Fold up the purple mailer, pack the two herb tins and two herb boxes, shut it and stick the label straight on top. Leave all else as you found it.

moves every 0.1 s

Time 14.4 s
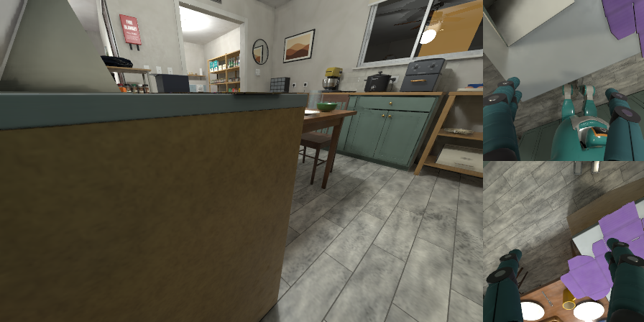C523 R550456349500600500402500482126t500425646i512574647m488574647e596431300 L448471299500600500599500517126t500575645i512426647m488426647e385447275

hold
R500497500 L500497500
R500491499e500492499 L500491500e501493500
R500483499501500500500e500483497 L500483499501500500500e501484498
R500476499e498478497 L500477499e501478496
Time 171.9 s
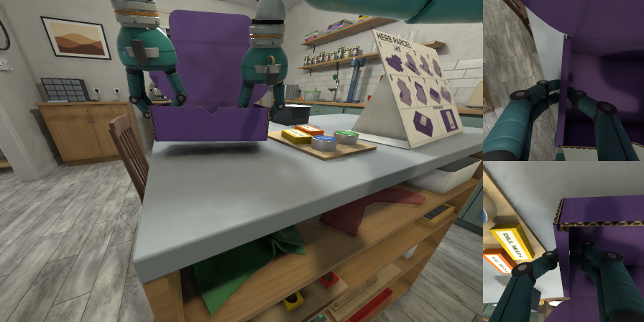C523 R511519347501595532401505489004t500494644i512515644m488514645e580474306 L460514341495595532599501512003t500509644i512490646m488489646e401459277

R504525508 L504525507
R502518503 L502517503
hold
Rt500519490i500485494m500485494
R500502500500500500500t500522487i500483492m500483492 L500500500500500499500
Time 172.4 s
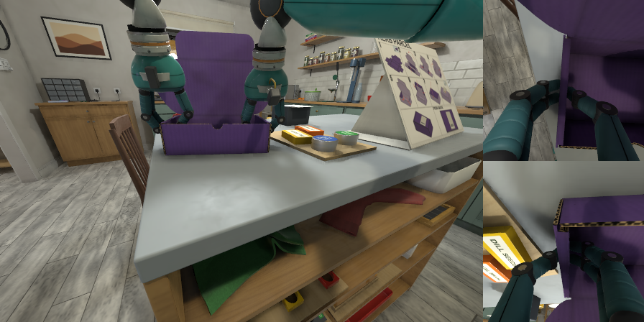C523 R512525349501594533401505489004t500494644i512514644m488514645e581478305 L461521343495594532599501512003t500509644i512490646m488489646e403463279

Rt500518490i500486494m500486494 Lt500479488i500519491m500518492
Rt500506497i500495498m500495498 L500500500t500492497i500507498m500506498
R500501500t500499500i500501500m500501500 L500501500t500501500i500499500m500499500
Rt500498500i500502500m500502500 Lt500502500i500498500m500498500
R500498500t500497500i500503500m500503500 L500496500t500503500i500497500m500497500
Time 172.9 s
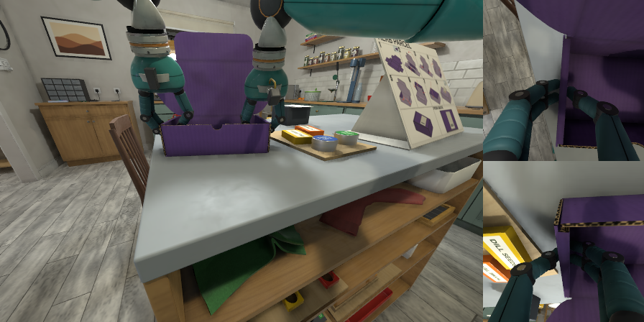C523 R512525349501594533401505489006t500492644i512516645m488515645e581478305 L461521343496595532599500512007t500511645i512488647m488487646e403464279

R500482500t500496500i500504500m500504500 L500478500t500504499i500496499m500496499
R500464500t500487500i500508501m500507501 L498461500500501500500t500509500i500492500m500492500
R501457498t500488501i500507502 L489457495499507501500i500493500m500494500
R504459496t500491501i500503502m500502501 L478463489497514502500
R511464489i500499501m500499501 L466474485496522502500
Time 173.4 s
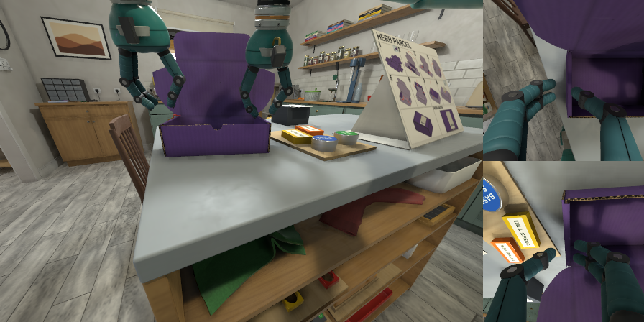C523 R513508349501594533401505489027t500479645i512524646m488522646e581470306 L456504340498595531600501501024t500521645i512480646m488480646e398455275

R517471483i500497500 L457485481495528502500
R513483487 L452490478495530502500
L456490479495529502500
R500500500 L473495488497518502500
hold
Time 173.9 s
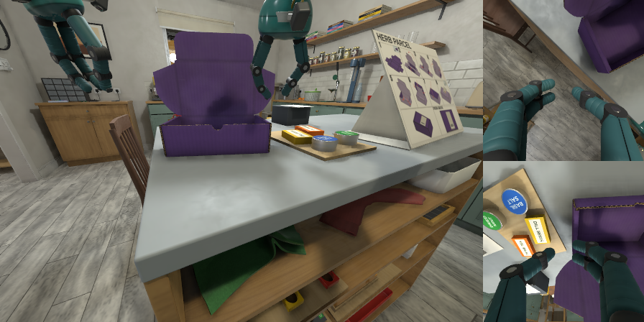C523 R518500344501594533401505489026t500478645i512521646m488521647e586466304 L435498331508597523589503455025t500522645i512479646m488480646e382454261

L500500500499501500500
hold
hold
hold
hold
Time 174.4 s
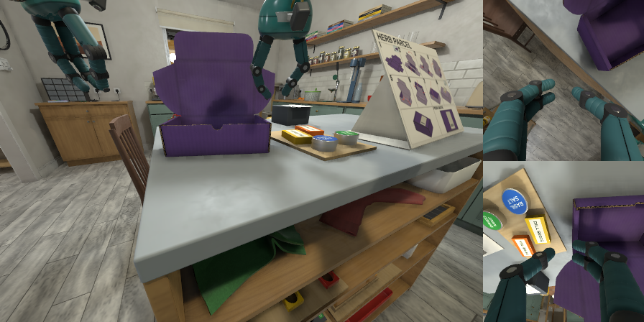C523 R518500344501594533401505489026t500478645i512521646m488521647e586466304 L434497330508597522589503454025t500522645i512479646m488480646e382454261

R529504503500492504500t500491500i500508500m500509500e537500484
R557507505500484508500t500483500i500517500m500517500
R569508505500481510500t500479500i500521500m500521500
R569508505500481509500
R567507506500481509500
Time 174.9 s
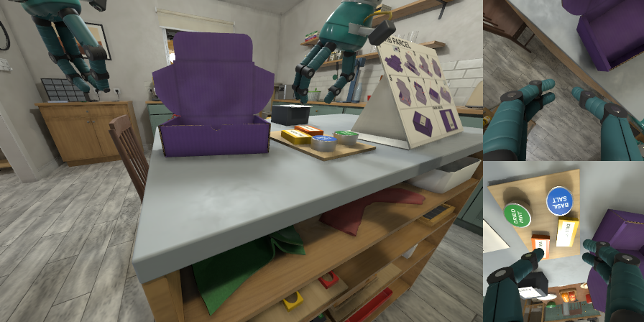C523 R544504346481593530407492464063t500459646i512540647m488539647e615467286 L434498330508597522589503454025t500522645i512479646m488480646e382454261

R561506506500483508500i500503500
R538504504501490505500
hold
R500501500500499500500
hold
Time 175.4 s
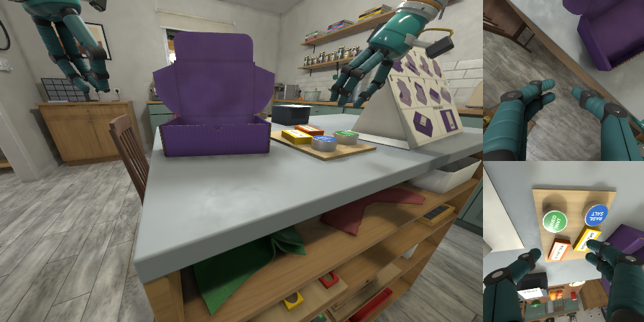C523 R561505347468591527415485449069t500456645i512543646m488543647e625464273 L434498330508597522589503454025t500522645i512479646m488480646e382454261

hold
hold
hold
R503515499
R506530497
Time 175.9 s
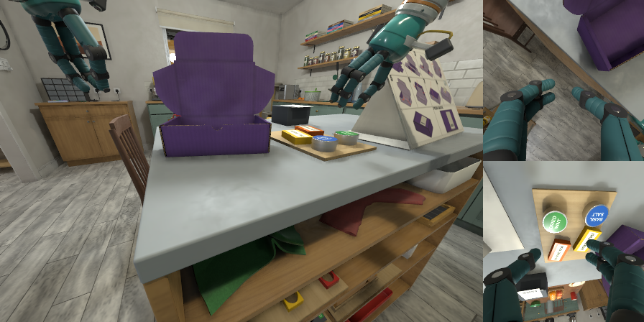C523 R561508347468591527415485449069t500456645i512543646m488543647e626465273 L434498331508597522589503454025t500522645i512479646m488480646e382454261

R507534496
R506529497e504502494
R504526498
R503522498
R501514498
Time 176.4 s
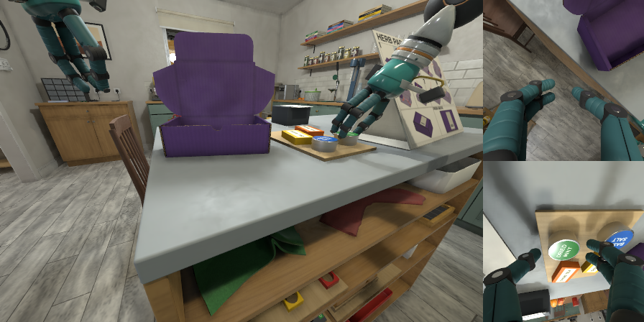C523 R564523346468591527415485449069t500456645i512543646m488543647e628468270 L434498330508597522589503454025t500522645i512479646m488480646e382454261

hold
R500500500
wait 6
Rt500508500i500491500m500492500
Rt500512500i500488500m500488500
Rt500512500i500488500m500488500
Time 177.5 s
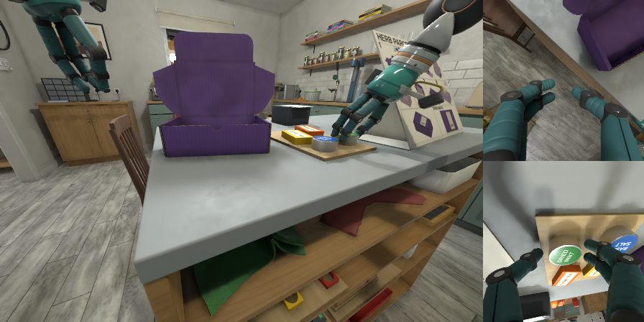C523 R564525345468591527415485449058t500462646i512537647m488537647e628468270 L434498330508597522589503454025t500522645i512479646m488480646e382454261

Rt500512500i500488500m500488500
Rt500504499i500497499m500497499
R501500500t500515496i500490498m500488497
Rt500527490i500481494m500479493
Rt500532487i500476493m500474492
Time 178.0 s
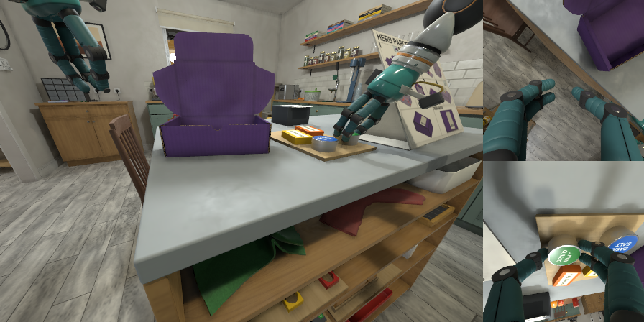C523 R564525345468591527415485449044t500469645i512529646m488531646e628468270 L434498330508597522589503454025t500522645i512479646m488480646e382454261

hold
Rt500532487i500475492m500472492
hold
hold
R497479501
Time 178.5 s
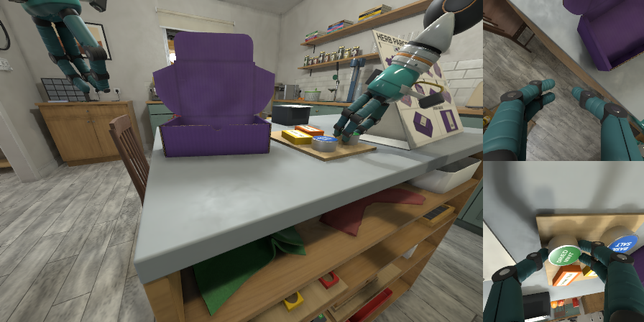C523 R564525345468591527415485449043t500470645i512529646m488531646e628468270 L434498330508597522589503454025t500522645i512479646m488480646e382454261

R492460502
R474463503
R455476504
R443485504 L500501501
R437490504
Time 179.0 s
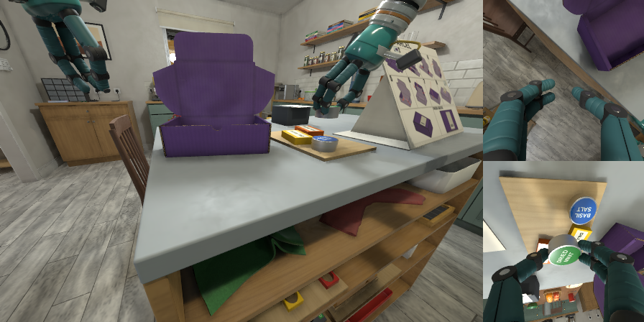C523 R550510347468591527415485449043t500470645i512529646m488531646e619469281 L434498330508597522589503454025t500522645i512479646m488480646e382454261

R436493504e459508539
R436493503e456504536
R436493503e452503533
R436493503e449501529
R436493503e446499525
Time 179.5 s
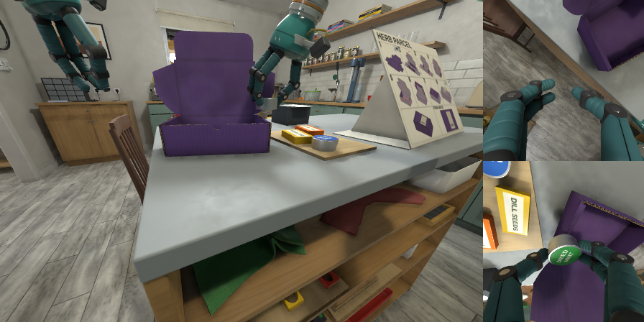C523 R511505349468591526415485449043t500470645i512529646m488531647e594472301 L434497331508597522589503454025t500522645i512479646m488480646e382454261

R437493503e445497521
R437493503e443495516 Le500497499
R440497503e444495511
R453510502
R470529501
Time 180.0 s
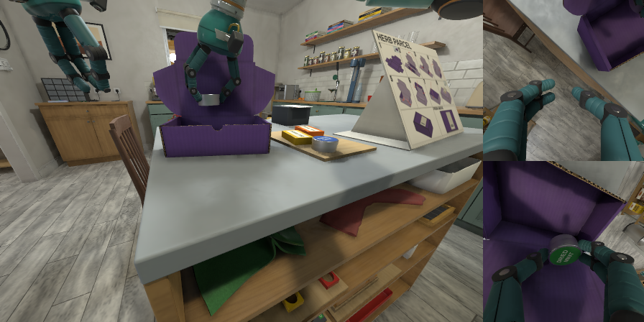C523 R479504351469591526415486449043t500470645i512529646m488531647e565471309 L434498331508597522589503454025t500522645i512479646m488480646e383453261

R486538502
R496541501
R500538500
R501530499
R501517499
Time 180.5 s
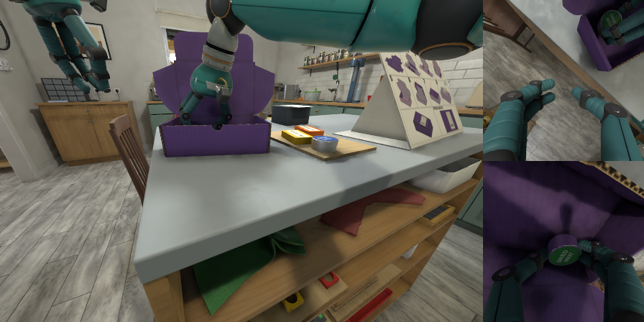C523 R475523351468591527415485449043t500470645i512529646m488531647e562482308 L434498331508597522589503454025t500522645i512479646m488480646e382453260

R500505500
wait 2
Rt500524492i500480495m500478494
Rt500509498i500493499m500492499
Rt500499500i500501500m500501500
Rt500498500i500502500m500502500
Rt500497500i500503500m500503500
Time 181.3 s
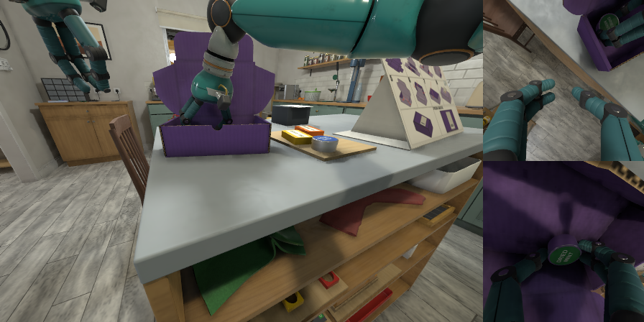C523 R475526351468591527415485449047t500468645i512531646m488533647e562482308 L434498331508597522589503454025t500522645i512479646m488480646e382453260

Rt500497500i500504500m500504500
Rt500495500i500505500m500504500
Rm500503500
hold
hold
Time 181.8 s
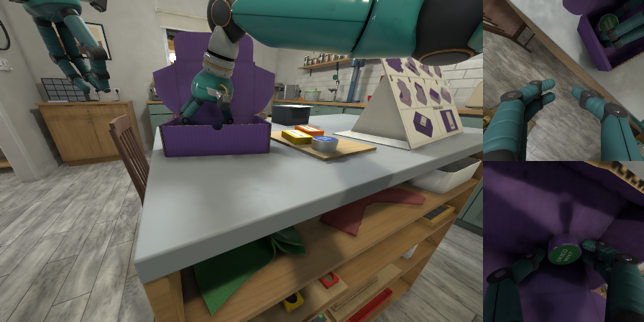C523 R475526351468591527415485449058t500462645i512536646m488537647e562482308 L434498331508597522589503454025t500522645i512479646m488480646e382453260

Rt500499501
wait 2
R500487500t500494500i500506500m500506500
R500473500
R500460500
R503455499499500500500i500503500
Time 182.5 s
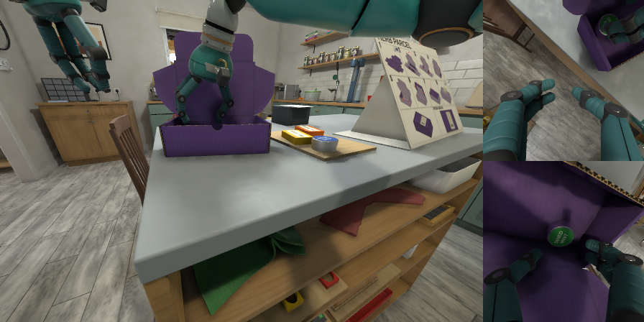C523 R475512351468591527415485449068t500457645i512542646m488542647e562477308 L434498331508597522589503454025t500522645i512479646m488480646e382453260

R516459496498501499500e510475501
R532471492496502498500
R546486490495503497500
R554499488494504496500
R557504486493504496500
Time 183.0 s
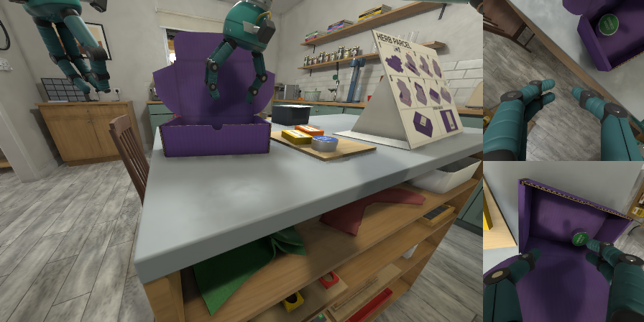C523 R497503345474594521412486455070t500456645i512543646m488543647e576470307 L434498331508597522589503454025t500522645i512479646m488480646e382453260

R558505486493504496500
R558505486493504496500
R558505486492504496500e543495481
R558504486493504496500
R558504487493505496500
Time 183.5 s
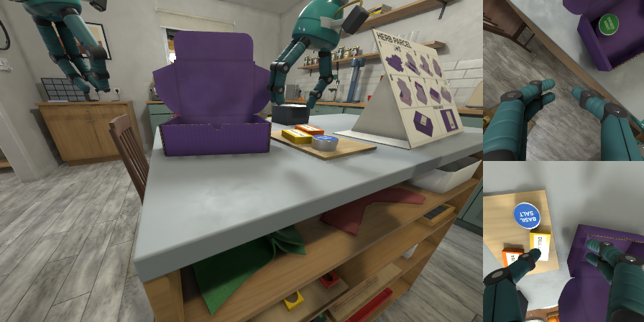C523 R530505337482598510408487464070t500456645i512543646m488543647e601468297 L434497331508597522589503454025t500522645i512479646m488480646e382453261

R557504487493505496500
R553505487493504496500
R532503492
R511501498
hold
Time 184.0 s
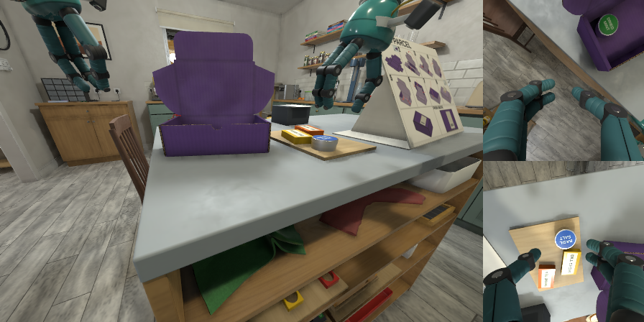C523 R548506333486599504406488469070t500456645i512543646m488543647e614466286 L434497331508597522589503454025t500522645i512479646m488480646e382453261

hold
R498514501
R496529501
R495532501
R496528501
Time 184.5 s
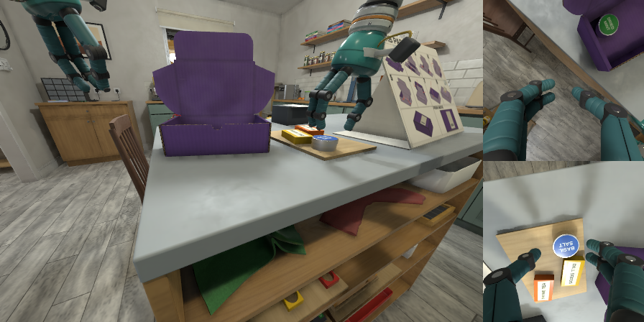C523 R546517333486599504406488469070t500456645i512543646m488543647e614470287 L434497331508597522589503454025t500522645i512479646m488480646e382453261

R497525500
R497521500
R498512501
R499504501
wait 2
Rt500504500i500496500m500496500
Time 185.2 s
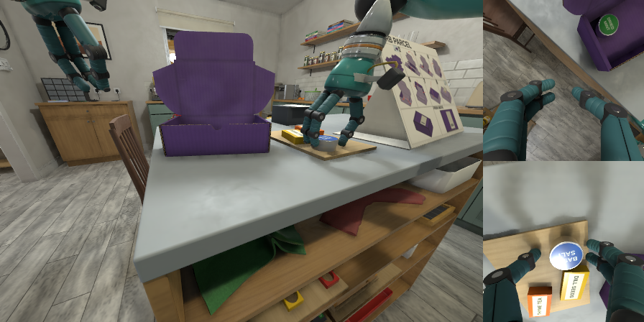C523 R545525334486599504406488469070t500456645i512543646m488543647e614474287 L434497331508597522589503454025t500522645i512479646m488480646e382453261

Rt500512500i500488500m500488500
Rt500512500i500488500
Rt500512500i500488500m500488500
Rt500501500i500499500m500499500
Rt500509498i500494499m500492498
Rt500522493i500485496m500482495
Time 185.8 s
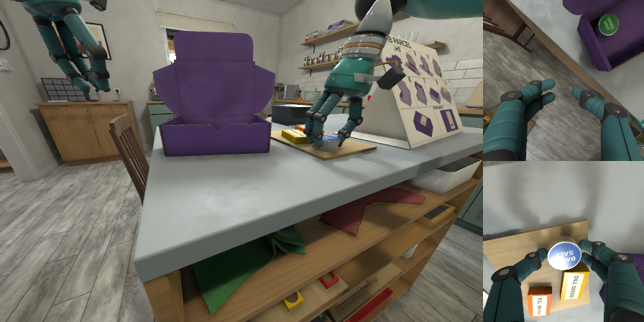C523 R545525334486599504406488469047t500468646i512531647m488532647e614474287 L434497331508597522589503454025t500522645i512479646m488480646e382453261

Rt500533487i500475493m500473492
Ri500477493m500474492
Rt500532487i500475492m500472491
hold
hold
R501481499e500488500
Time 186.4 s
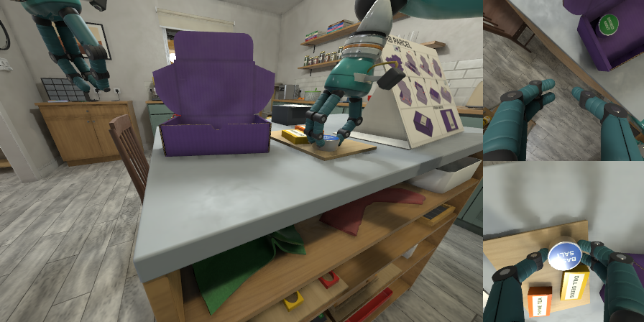C523 R545524333486599503406488469042t500471645i512529646m488531646e614474287 L434497331508597522589503454025t500522645i512479646m488480646e382453261

R498463499
R480462501500502500500
R461474502499505500500
R448483503500506500500
R442489504500506500500
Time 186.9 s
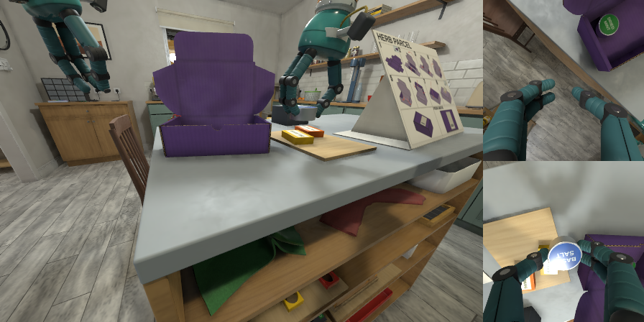C523 R528509334486599505404488476042t500471645i512529646m488531646e602470296 L434498331508597522589503454025t500522645i512479646m488480646e382453260

R439490503500507500500
R440491503500507500500
R440491504500507500500e447492518
R440491503500507500500
R441492503501506501500
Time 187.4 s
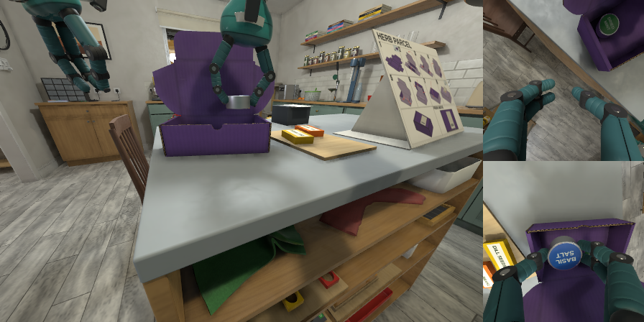C523 R494503336488599506401489489042t500471645i512529646m488531646e572467308 L434498331508597522589503454025t500522645i512479646m488480646e382453261

R444497503501506501500
R460513502501505500500
R478530501
R492539501
R499539501
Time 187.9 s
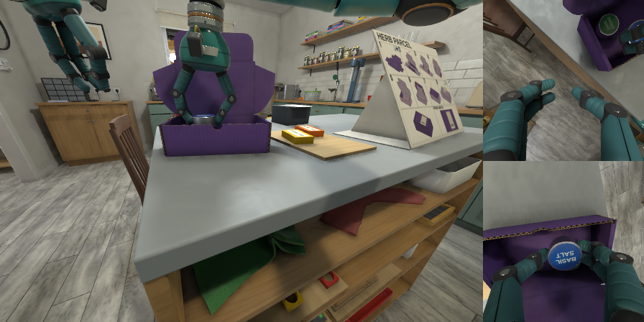C523 R479516337488599507401489494042t500471645i512529646m488531646e555471309 L434498331508597522589503454025t500522645i512479646m488480646e382453261

R500534500500500501500
R500528499e504512499
R500517500
hold
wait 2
Rt500517495i500487497m500485497
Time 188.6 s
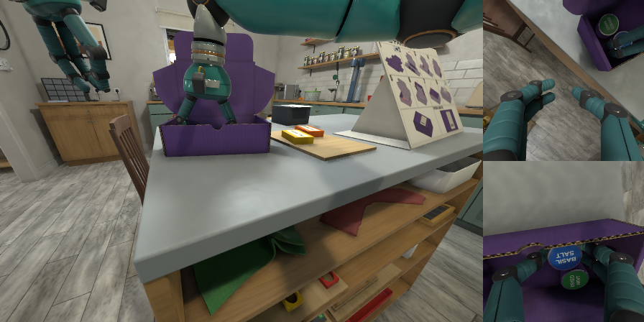C523 R479526338488599507401488494042t500471645i512529646m488531646e556477308 L434498331508597522589503454025t500522645i512479646m488480646e382453261

Rt500499500i500499500m500499500
Rt500499500i500501500m500501500
Rt500498500i500503500m500503500
Rt500498500i500504500m500504500
Rt500495500i500506500m500505500
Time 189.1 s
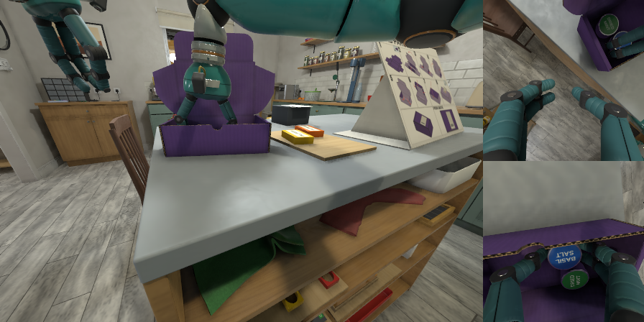C523 R479526338488599507401488494050t500467645i512532646m488535647e556477308 L434498331508597522589503454025t500522645i512479646m488480646e382453261

Rt500495500
Ri500504500m500502500
hold
hold
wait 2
R500488500t500493500i500507500m500506500
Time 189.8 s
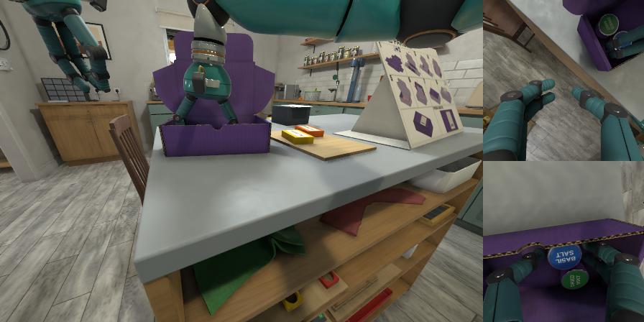C523 R479526337488599507401488494058t500462645i512537646m488537647e556477308 L434498331508597522589503454025t500522645i512479646m488480646e382453261

R500474500
R500462500m500505500
R502457500i500502500
R515459502501499499500
R529468504503499499500
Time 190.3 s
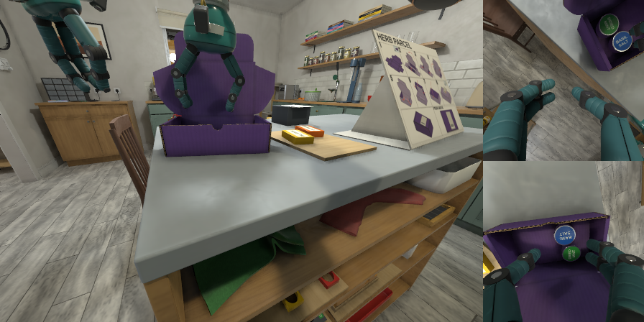C523 R484505338488599509401489493070t500456645i512543646m488543647e557467309 L434498331508597522589503454025t500522645i512479646m488480646e382453261

R543485507504498499500
R554499508505497498500
R557506509505497498500e552501491
R557506509505497498500e551499488
R556505508505497498500
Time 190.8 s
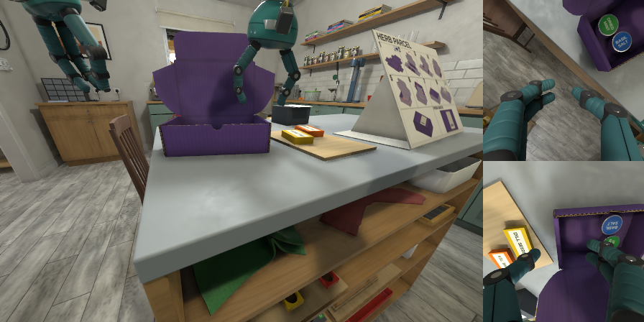C523 R513504343490598518401492487070t500456645i512543646m488543647e583466305 L434498331508597522589503454025t500522645i512479646m488480646e382453261

R557505508505497498500
R556504509505497498500
R553506508505497497500
R533503505
hold
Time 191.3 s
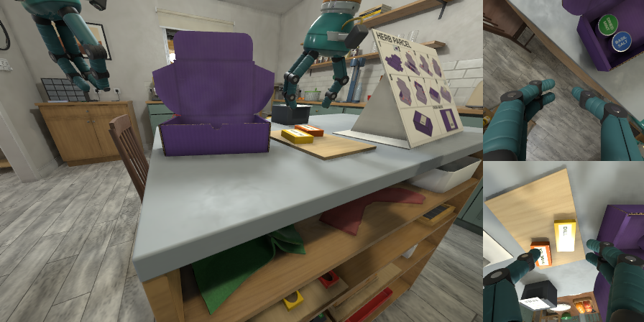C523 R538506347492596525402497482070t500456645i512543646m488543647e604466294 L434497331508597522589503454025t500522645i512479646m488480646e382453261

R499500501
hold
R500500500
hold
R499508502
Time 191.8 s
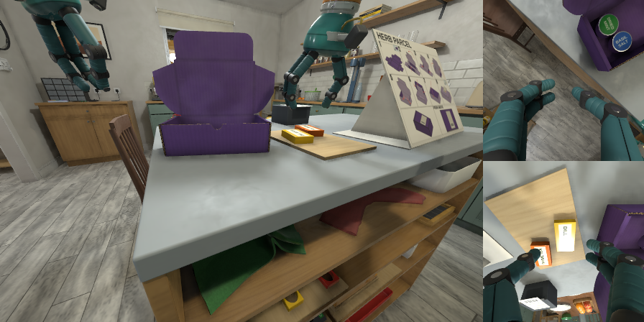C523 R537507347492597525402497482070t500456645i512543646m488543647e604466294 L434497331508597522589503454025t500522645i512479646m488480646e382453261

R496521507
R495529510
R496529509
R497526507
R498524506e497508501
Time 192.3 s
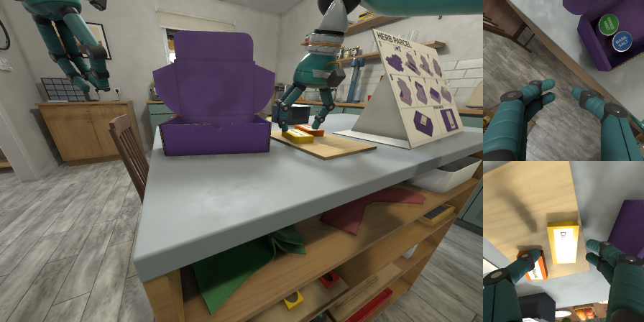C523 R535520351492597525402497483070t500456645i512543646m488543647e602473296 L434497331508597522589503454025t500522645i512479646m488480646e382453261

R499517505
R499508502
hold
hold
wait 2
Rt500505500i500496500m500496500
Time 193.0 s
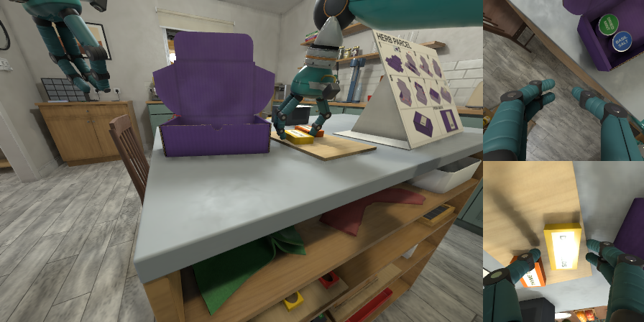C523 R535525352492597525402497482070t500456645i512543646m488543647e602475296 L434498331508597522589503454025t500522645i512479646m488480646e382453261

Rt500513500i500488500m500488500
Ri500488500m500488500
Rt500512500i500488500m500488500
Rt500504500i500497500m500497500
Rt500505499i500497499m500496499
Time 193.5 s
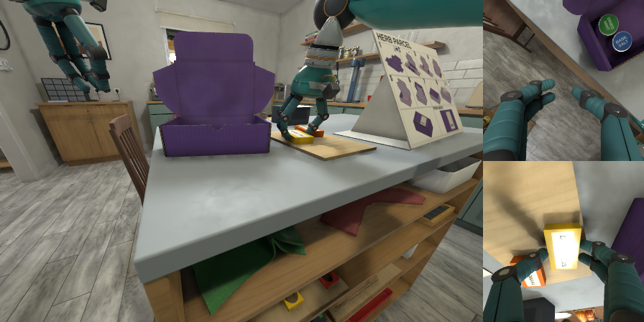C523 R535525352492597525402497482046t500468645i512531647m488531647e602475296 L434498331508597522589503454025t500522645i512479646m488480646e382453261

Rt500510497i500492498m500492498
Rt500516496i500487497m500488497
hold
Rt500516496i500487497m500487497
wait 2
R500481497500501500500
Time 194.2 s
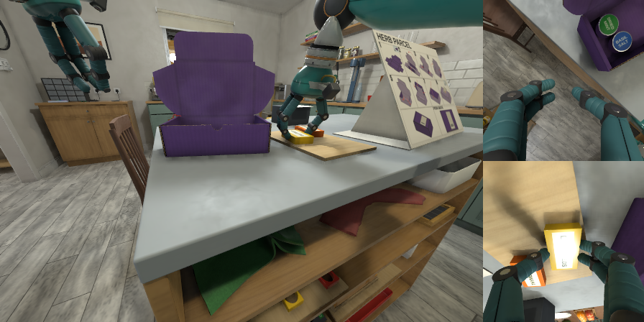C523 R535524352493597525402497483042t500471645i512530646m488530646e602475296 L434498331508597522589503454025t500522645i512479646m488480646e382453260

R497463495500502500500
R481461494500509500500
R463470493500517500500
R449477495500523500500
R443483495500525500500
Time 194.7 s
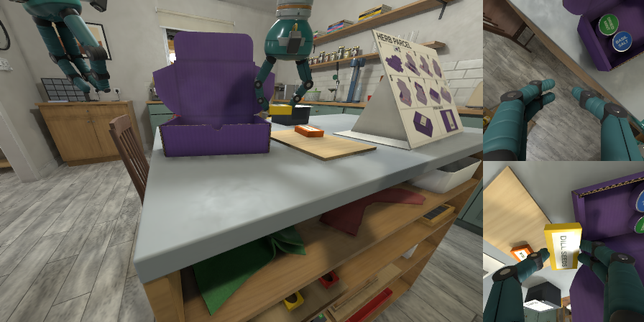C523 R518507349500597526401497511042t500471645i512530646m488530646e588468303 L434498331508597522589503454025t500522645i512479646m488480646e382453261

R441487495500526500500e437488517
R445491495500525500500e440480511
R460508496500518500500e458491505
R478528498500510500500e478509502
R491537500501504501500
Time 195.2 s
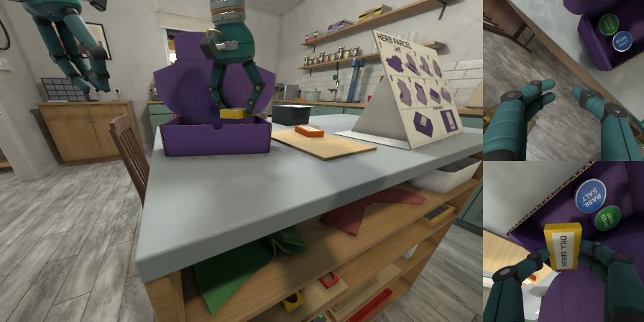C523 R497509347509597524410498543042t500471645i512530646m488530646e562465309 L434498331508597522589503454025t500522645i512479646m488480646e383453261

R498539500
R500535500
R500528500
R500516499
hold
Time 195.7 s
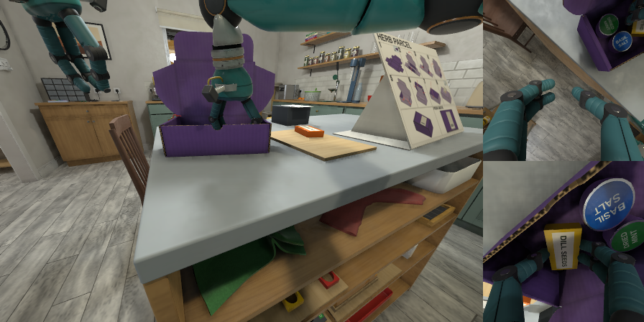C523 R496526347508596525410496543042t500471645i512530646m488530646e562474309 L434498331508597522589503454025t500522645i512479646m488480646e382453260

R500500500
hold
Rt500512497i500490498m500490498
Rt500504499i500497499m500497499
Rt500499500i500501500m500501500
Rt500498500i500502500m500502500
Rt500497500i500503500m500503500
Rt500496500i500504500m500504500
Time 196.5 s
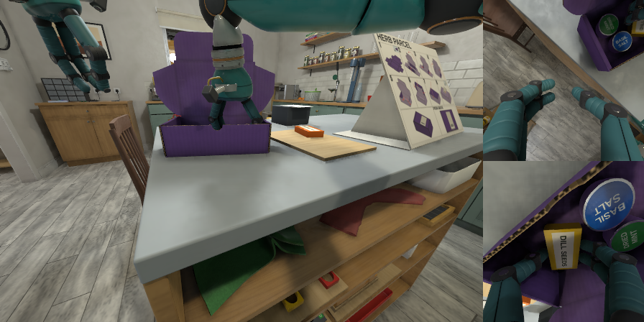C523 R496526347508596525410496543046t500468645i512532646m488531646e562474309 L434498331508597522589503454025t500522645i512479646m488480646e382453260

Rt500494500i500505500m500505500
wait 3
Rt500499501
hold
hold
R500485500t500494500i500506501m500507501
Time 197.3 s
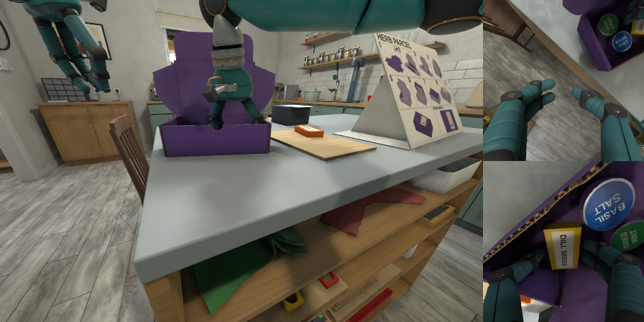C523 R496526347508596525410496543058t500461646i512537646m488536646e562474309 L434498331508597522589503454025t500522645i512479646m488480646e382453260

R500469500
R501455501
R506450501499498500500t500498500i500502500m500502500
R525461506499490500500e524477497
R546479513500481499500
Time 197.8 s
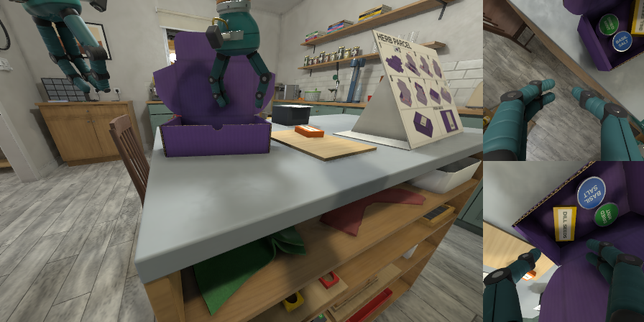C523 R501504348506597525407496537070t500456646i512543647m488543647e567463308 L434498331508597522589503454025t500522645i512479646m488480646e383453261

R560493516500475500500
R564502517500474500500
R565506518500476500500
R562507520500480500500
R562508522500485499500
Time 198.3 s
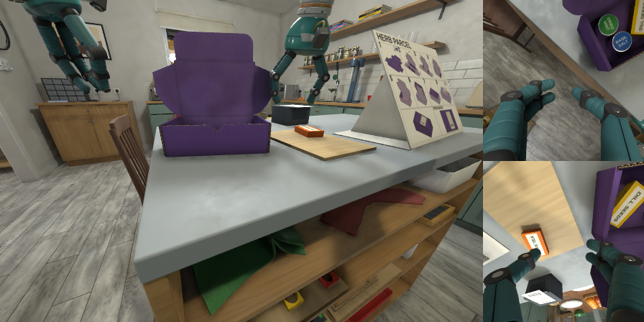C523 R531504357495596526400496497070t500456646i512543647m488543647e597464299 L434498331508597522589503454025t500522645i512479646m488480646e382453260

R557508522500491499500e527499484
R535505514500496500500
R511501505
hold
R498500500500500499500
